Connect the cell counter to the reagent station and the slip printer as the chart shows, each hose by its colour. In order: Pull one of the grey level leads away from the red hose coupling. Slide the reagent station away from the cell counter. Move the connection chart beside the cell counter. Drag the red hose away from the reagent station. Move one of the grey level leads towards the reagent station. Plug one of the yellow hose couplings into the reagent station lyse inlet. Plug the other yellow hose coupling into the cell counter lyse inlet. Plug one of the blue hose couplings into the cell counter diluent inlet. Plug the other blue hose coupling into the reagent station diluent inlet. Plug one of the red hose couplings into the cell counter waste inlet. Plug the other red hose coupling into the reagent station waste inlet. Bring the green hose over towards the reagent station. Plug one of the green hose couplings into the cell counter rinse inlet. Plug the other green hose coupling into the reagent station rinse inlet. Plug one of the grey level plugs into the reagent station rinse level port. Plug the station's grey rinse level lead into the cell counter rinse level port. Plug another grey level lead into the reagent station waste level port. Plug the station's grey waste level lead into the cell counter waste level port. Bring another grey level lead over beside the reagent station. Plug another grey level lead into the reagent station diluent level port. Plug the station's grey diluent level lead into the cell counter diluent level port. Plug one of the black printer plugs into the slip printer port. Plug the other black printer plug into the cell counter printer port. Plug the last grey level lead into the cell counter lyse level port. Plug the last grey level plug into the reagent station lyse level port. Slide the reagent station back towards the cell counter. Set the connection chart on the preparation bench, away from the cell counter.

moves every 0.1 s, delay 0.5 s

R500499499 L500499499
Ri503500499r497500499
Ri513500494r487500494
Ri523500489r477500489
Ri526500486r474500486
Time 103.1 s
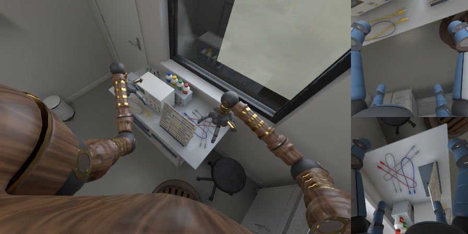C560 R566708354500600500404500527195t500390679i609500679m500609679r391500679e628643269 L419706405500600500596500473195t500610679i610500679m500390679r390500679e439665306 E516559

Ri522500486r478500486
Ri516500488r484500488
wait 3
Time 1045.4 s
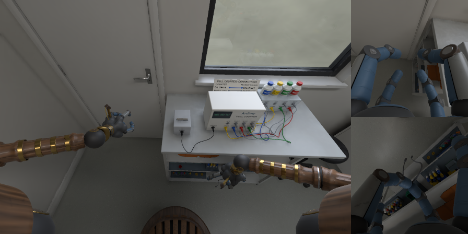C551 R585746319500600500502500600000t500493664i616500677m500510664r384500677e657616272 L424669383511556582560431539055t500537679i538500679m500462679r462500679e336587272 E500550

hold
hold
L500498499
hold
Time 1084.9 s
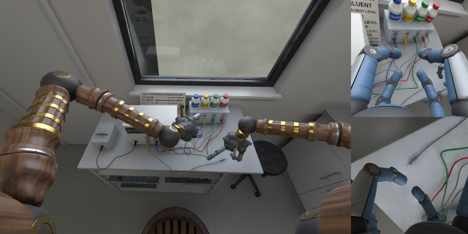C551 R584703347500600500466500594021t500480663i646500657m500520663r354500657e659585292 L524658368542560568558425530056t500538679i538500679m500462679r462500679e401578344 E500550

hold
R499508499
R500519500
R500530500500499500500
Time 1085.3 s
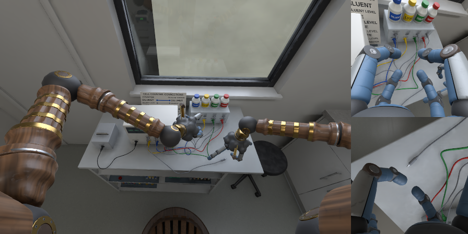C551 R584704347499600500466500594021t500480663i646500657m500520663r354500657e658585292 L525658368542560568559425530056t500538679i538500679m500462679r462500679e401578344 E500550

R500538500e491524506
R500541499
R500538499500499499500
R499529499
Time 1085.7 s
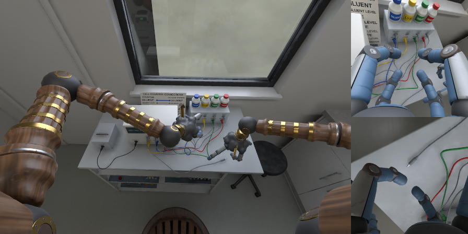C551 R585706348500600500466500594021t500480663i646500657m500520663r354500657e658588292 L525658368542560568559425530056t500538679i538500679m500462679r462500679e402578345 E500550

R499520499
R499510498
hold
hold
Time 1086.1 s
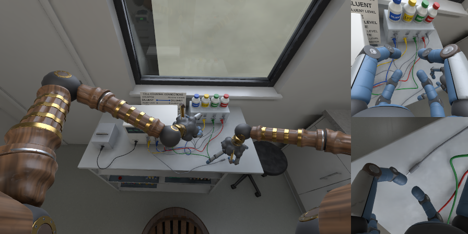C551 R585723348500600500465500594021t500480663i646500657m500520663r354500657e654599293 L525658368542560568559425530056t500538679i538500679m500462679r462500679e401578344 E500550

hold
Rt500503500m500497500
Rt500505500m500495500
Rt500505500m500495500
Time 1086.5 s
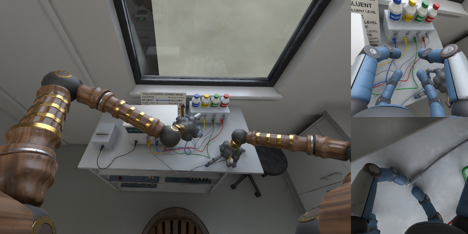C551 R585731348500600500464501593021t500480663i646500657m500520663r354500657e653603294 L525658368542560568559425530056t500538679i538500679m500462679r462500679e401578344 E500550

Rt500505500m500494500
Rt500505500m500494500
Rt500505500m500494500
Rt500505500m500494500
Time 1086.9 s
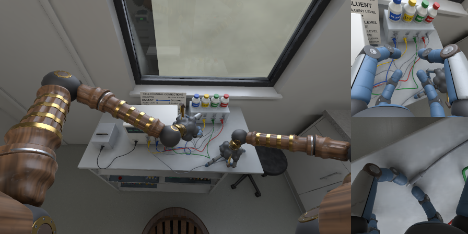C551 R585731348500600500464500593016t500482663i646500657m500518663r354500657e653603294 L525658368542560568559425530056t500538679i538500679m500462679r462500679e401578344 E500550

Rt500505500m500494499
Rt500503498i499500501m500495497
Rt500503497i496500504m500494495r504500504
Rt500504497i495500504m500494496r506500505
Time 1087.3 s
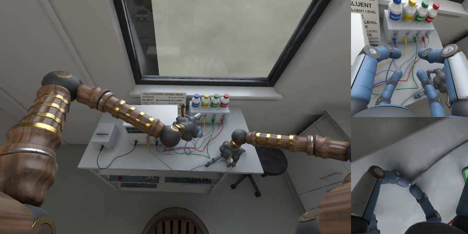C551 R585731348500600500464500593004t500488663i646500657m500512664r354500657e653603294 L525658368542560568559425530056t500538679i538500679m500462679r462500679e401578344 E500550

Ri494500505r506500505
Ri494500505m500494497
Rt500504497i494500505m500493496r505500504
Rt500505496i494500504m500493494r506500504
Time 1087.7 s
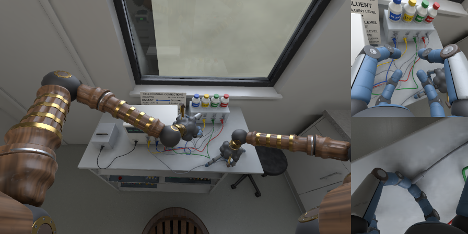C551 R585731348500600500464500593000t500492662i645500658m500507662r354500658e653603294 L525658368542560568559425530056t500538679i538500679m500462679r462500679e401578344 E500550

R499498499m500492494
R499495499t500506495i497500502m500491493r504500503
R499491499t500507495i498500502r503500502
R499486499t500507494i495500503m500490492r505500503e502490503
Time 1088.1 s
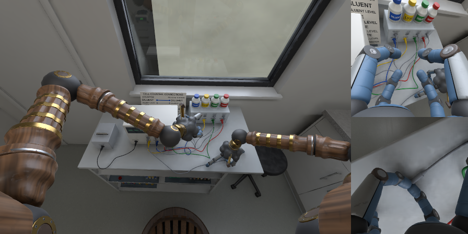C551 R585731348500600500464500593000t500492663i638500664m500507663r361500663e653603294 L525658368542560568559425530056t500538679i538500679m500462679r462500679e401578344 E500550

R500481499i492500505r508500505e503486503
R499480499i492500505m500489492r508500505
R499487499i492500505r508500505
R499495499i492500505r508500504
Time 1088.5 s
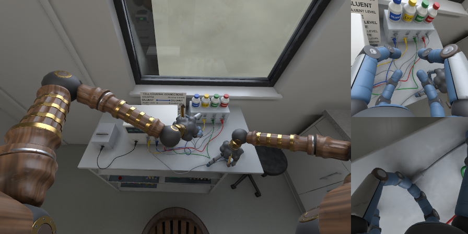C551 R585729348500600500464500593000t500492663i634500667m500507663r366500667e653602293 L525658368542560568559425530056t500538679i538500679m500462679r462500679e401578344 E500550

hold
Rm500489491r505500502
Rr504500502
R499498501500499501500t500508494m500488490
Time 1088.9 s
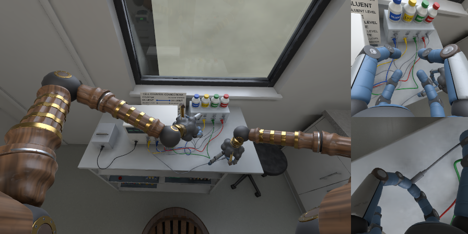C551 R585722348500600500464500593000t500492663i625500673m500507663r375500673e655597294 L525658368542560568559425530056t500538679i538500679m500462679r462500679e401578344 E500550

R499491507500496504500t500509493m500487489
R499484515500492508500
R498479520500489511500r501500500
R498477523500488513500t500510492m500485488 L500500498500499499500
